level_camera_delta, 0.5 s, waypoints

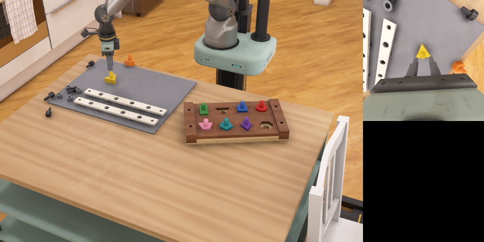R -305 1012 1729, 0 100 0, -8 0 100, 28. Camera 1098, -1 60 80, 100 1 0

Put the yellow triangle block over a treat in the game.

R499543498500501500500
